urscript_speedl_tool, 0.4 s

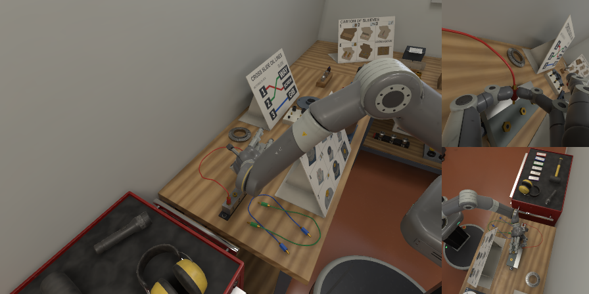R 74 681 731, 2 45 89, 75 -60 28, 5, tips 0 -17 158, 30 106 170, 0 12 161, -30 106 170. Camera 783, -3 66 75, 100 4 0

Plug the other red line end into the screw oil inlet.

speedl(in_tool([-0.052, 0.092, 0.003, -0.24, 0.55, 0.95]), a=5)
rq_move(255)
set_thumb([0.000, 0.003, -0.002])
set_index([0.000, -0.005, 0.002])
set_middle([0.000, -0.005, -0.007])
set_ring([0.000, -0.005, 0.002])
